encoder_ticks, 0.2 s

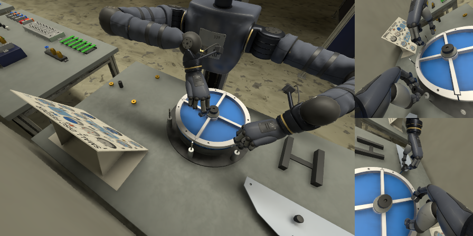R joints 104 16 -91 114 73 -65 57, 419 100 177, 0 0 -100, 67 74 0, 51, tips 15 14 124, 24 80 125, 7 80 125, -10 40 66, -22 39 59. L joints 93 79 -86 110 113 -64 -31, 464 301 153, -1 -3 -100, -51 86 -2, 13, tips 15 -33 124, 24 -61 125, 6 -61 125, -10 -43 56, -22 -41 51. Torso joints 603. Base. Camera 815 230 641, -52 -30 -80, -51 86 1
3230,2230,1017,3346,2881,1308,2702,51,15,14,124,24,80,125,7,80,125,-10,40,66,-22,39,59,3107,2951,1071,3302,3334,1325,1690,13,15,-33,124,24,-61,125,6,-61,125,-10,-43,56,-22,-41,51,603,0,0,2048

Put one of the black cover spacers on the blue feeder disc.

3230,2230,1017,3346,2881,1308,2702,51,15,14,124,24,81,125,7,80,126,-10,40,65,-21,39,59,3099,2952,1068,3304,3331,1335,1685,0,18,-53,116,22,-50,121,6,-53,121,-10,-44,56,-21,-41,51,603,0,0,2048
